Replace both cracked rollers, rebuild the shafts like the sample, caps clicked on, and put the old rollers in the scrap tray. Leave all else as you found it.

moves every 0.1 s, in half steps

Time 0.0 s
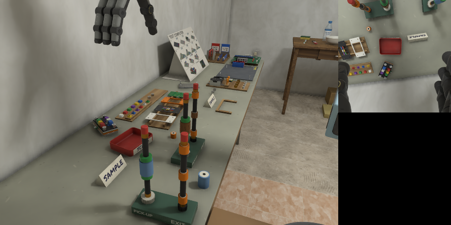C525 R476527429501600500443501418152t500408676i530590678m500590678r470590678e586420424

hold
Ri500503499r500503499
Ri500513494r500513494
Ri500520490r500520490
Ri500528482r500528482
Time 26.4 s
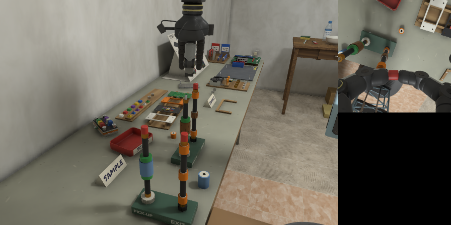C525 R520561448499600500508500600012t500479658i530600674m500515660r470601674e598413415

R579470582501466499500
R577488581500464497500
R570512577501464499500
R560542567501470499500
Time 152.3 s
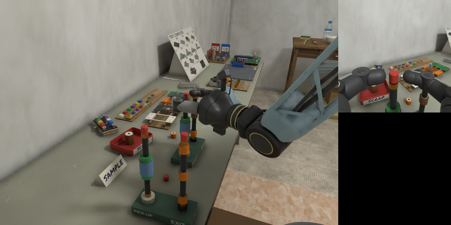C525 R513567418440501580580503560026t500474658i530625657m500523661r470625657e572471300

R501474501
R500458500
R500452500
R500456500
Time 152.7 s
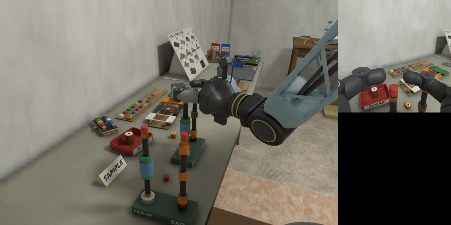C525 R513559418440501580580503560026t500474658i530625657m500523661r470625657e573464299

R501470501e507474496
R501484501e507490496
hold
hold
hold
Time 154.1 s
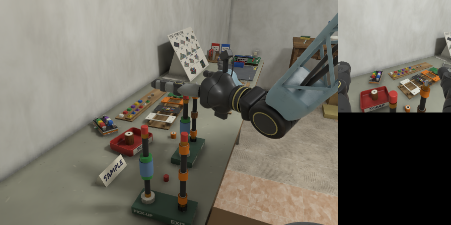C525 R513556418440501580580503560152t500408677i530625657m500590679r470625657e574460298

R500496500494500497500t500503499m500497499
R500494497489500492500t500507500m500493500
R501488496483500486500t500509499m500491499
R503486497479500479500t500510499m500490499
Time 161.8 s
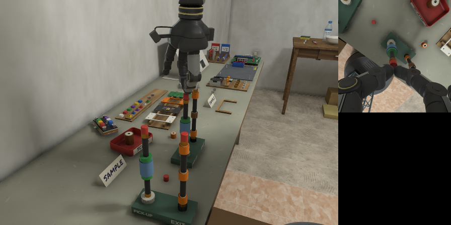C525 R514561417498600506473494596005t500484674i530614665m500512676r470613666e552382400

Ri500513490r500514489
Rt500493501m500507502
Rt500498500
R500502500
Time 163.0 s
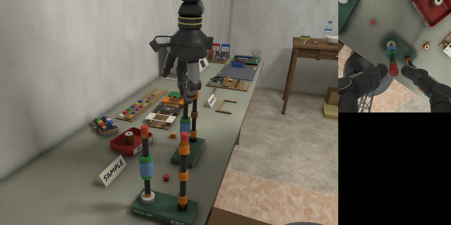C525 R514566417498600506473494596023t500476675i530625657m500522678r470625657e548386401

hold
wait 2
Rt500502500m500497500
Rt500504500m500496500
hold
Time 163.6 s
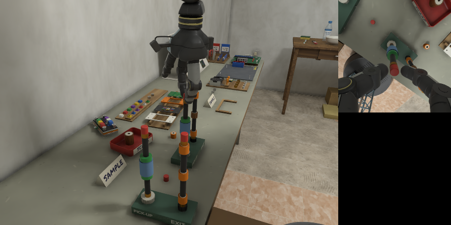C525 R514567417498600506473494596020t500477675i530625657m500520678r470625657e548386401

Rt500504500m500496500
Rt500504500m500496500
Rt500504500m500496500
Rt500499500m500501500
Rt500502499i500499501m500496498r500498502
Rt500503499i500495504m500494498r500493506
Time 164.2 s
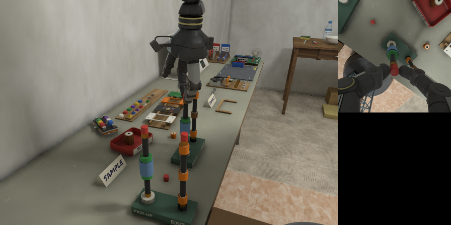C525 R514567417498600506473494596013t500480676i530624657m500517678r470624658e548386401

Ri500493506
Ri500493506r500493506
Rt500504499i500492506r500493505
R500496500i500494504
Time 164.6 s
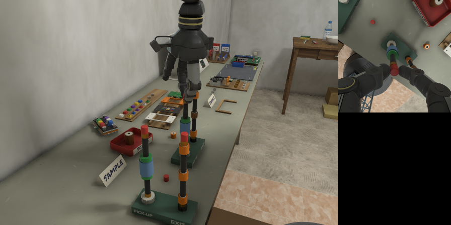C525 R514567417498600506473494596012t500481676i530615665m500516678r470615665e548387401

R500492500i500497502
R500490500i500496503r500495503
Ri500494504r500494504
Ri500495503
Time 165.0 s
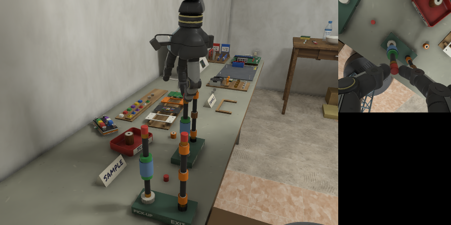C525 R514565417498600506473494596012t500481676i530609669m500516678r470609669e549386400

hold
Ri500498501r500497501
Rt500503499m500496498r500499501
Rt500501500i500499500m500499500r500501500
R501494501t500499500i500501500m500501500r500502499
R501488501
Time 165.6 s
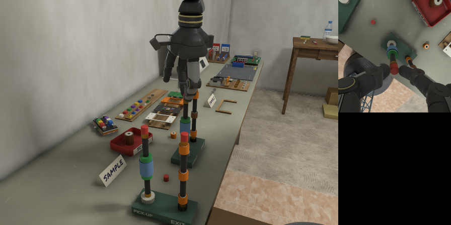C525 R514565417498600506473494596014t500480676i530607670m500517678r470607670e549385400

R500482500t500499500m500501500
R500476500t500499500m500501500
R500472500t500496500i500506496m500504500r500507496
R501480501t500495500i500510493m500505500r500512492
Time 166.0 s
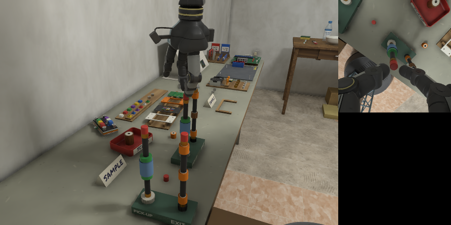C525 R514561417498600506473494596016t500479676i530609669m500518678r470609669e552382400

R501490501i500509493r500513490
Ri500507494m500503500r500507494
Ri500508493r500505496
Ri500510491r500503497
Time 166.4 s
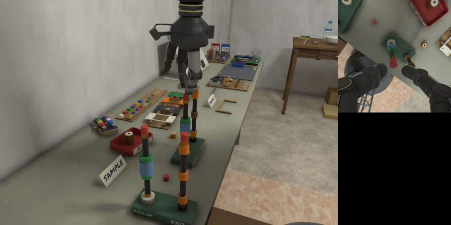C525 R514559417498600506473494596025t500475676i530616664m500523678r470618663e553381400

R501494504r500508493
R506480511i500505496r500505496e514484514
R515476531i500503497
R526484559i500504496r500503497
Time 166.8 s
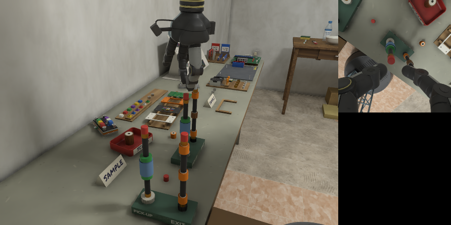C525 R515556419498600506473494596025t500475676i530623659m500523678r470623659e555378402

R534496580i500502498
R535504587r500501499
R531510569
R519522541
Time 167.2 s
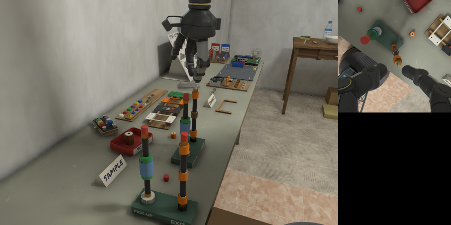C525 R522557435498600506473494596025t500475676i530625657m500523678r470625657e557378415

R507522518
R501514504
hold
hold
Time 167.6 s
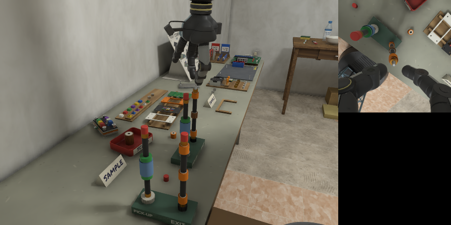C525 R523560437498600506473494596025t500475676i530625657m500523678r470625657e555380418

hold
R500514500
R501528501
R501540501
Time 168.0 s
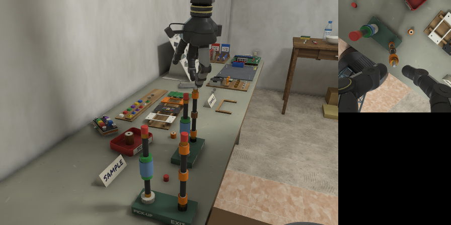C525 R523562437498600506473494596025t500475676i530625657m500523678r470625657e553382418

R500542500
R501534499
R501524499
hold
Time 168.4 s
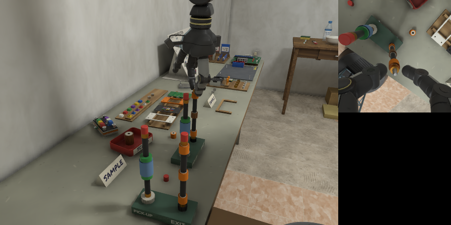C525 R523569437499600506473494596025t500475676i530625657m500523678r470625657e549387420

R500504500
hold
hold
Rt500504500m500496500
Rt500506500m500494500
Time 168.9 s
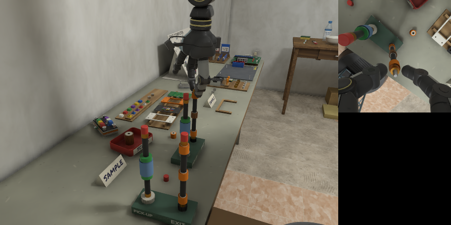C525 R523570437498600506473494596022t500476676i530625657m500522678r470625657e548388420

hold
Rt500506500m500494500
Rt500506500m500494500
Rt500501499m500498499
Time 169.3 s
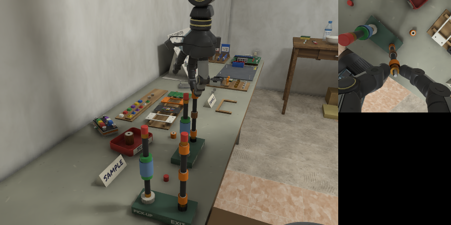C525 R523570437498600506473494596013t500481677i530625657m500517679r470625657e548388420

Rt500504498i500497502m500493497r500498502
Ri500493506m500491496r500494505
R500496500t500506498i500493506m500491497r500493506
R500486500t500507498i500493506m500490497r500494505
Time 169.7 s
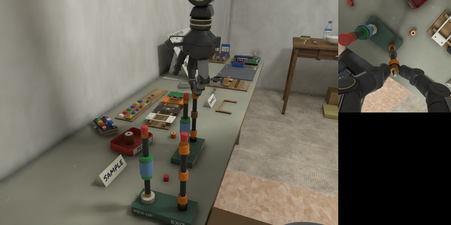C525 R523569437498600506473494596011t500482676i530618662m500516678r470619662e549388420

R500474500i500492506m500489496r500492506
R500464500t500507497i500492506m500488495r500492506
R499450496t500508497i500492505m500487495r500492505
R496436487t500509497i500492505m500486495r500493505
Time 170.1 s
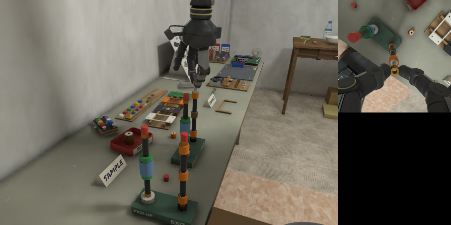C525 R523561436498600506473494596010t500482676i530609669m500515678r470610668e553382418

R487438470500498500500i500493504m500485494r500493504
R474458449500494500500i500492505r500492505
R461486428500490500500
R454510416501488499500i500494503r500494503
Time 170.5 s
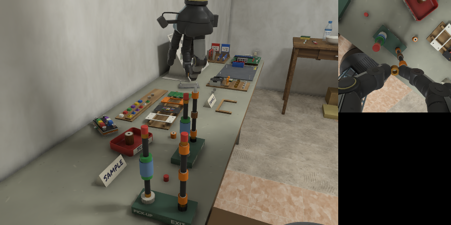C525 R517554425498600506469494595010t500482676i530601674m500515678r470602673e558376409

R454526410501488499500
R451532410500490500500
R454540413499490501500i500497501r500497501
R457548419499490501500
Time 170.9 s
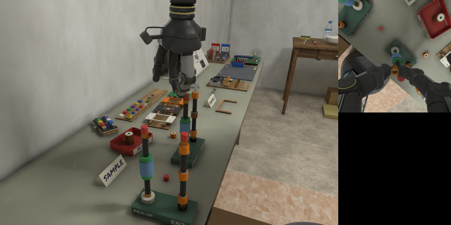C525 R507561408498600506462494592010t500482676i530597676m500515678r470597675e551383395

R461562426500490500500t500509496i500497501r500496501
R465576438500492500500
R474590452499494501500
R483598469
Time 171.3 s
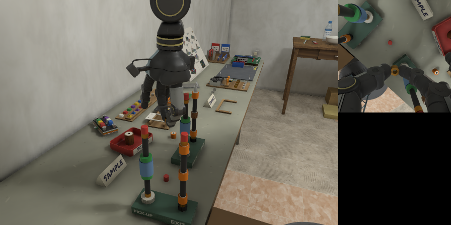C525 R501577396498600506457494590009t500483675i530594676m500515678r470594676e542396386

R490602482
R497604492
R499602499
R500596503
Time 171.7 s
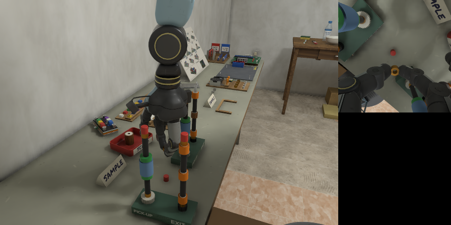C525 R500598394498600506457494590009t500483675i530594676m500515678r470594676e532415384

R501580501
R500558500
R500532500
R501512501
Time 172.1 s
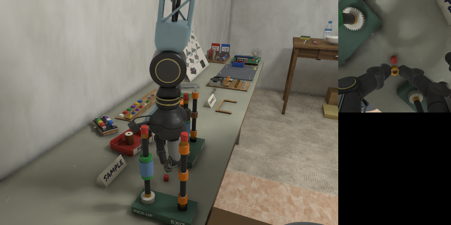C525 R500609394497600506457494590009t500483675i530594676m500515678r470594676e527426385

hold
hold
hold
R500516500
R501532501501500501500
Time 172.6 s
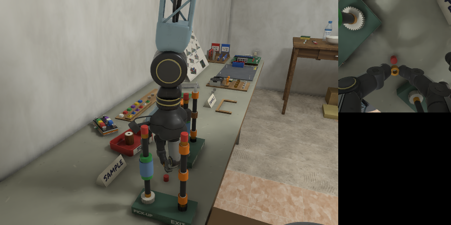C525 R500610394497600505457494590009t500483675i530594676m500515678r470594676e527427385

R503540500503500503500
R501536499
R501528499501500504500
R501518501
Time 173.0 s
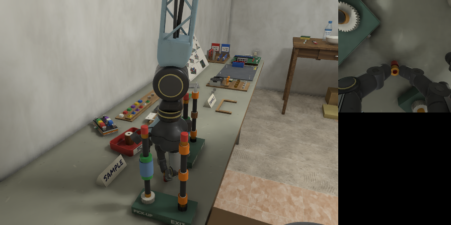C525 R500617394495600507457492590009t500483675i530594676m500515678r470594676e525434383

R500508500
hold
hold
hold
Rt500504499m500492497
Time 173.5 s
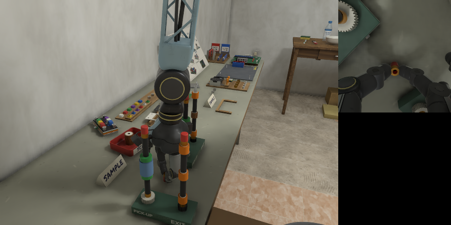C525 R500618394495600507457491590009t500483675i530594676m500515678r470594676e525435382

Rt500501500m500499500
Rt500499500m500501500
hold
Rt500499500m500500499
Rt500498500i500502499m500501500r500502499
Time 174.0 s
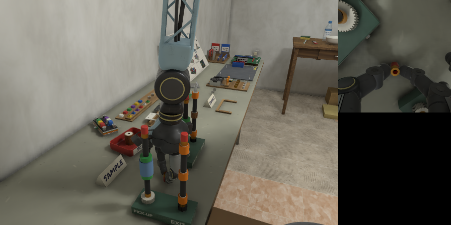C525 R500618394495600507457491590013t500481676i530594676m500518678r470594676e525435382

Rt500494500i500504498m500505500r500504498
Rt500492500i500515492m500507500r500514493
Rt500495500i500520488m500505500r500522488
Ri500520488m500502500r500520488
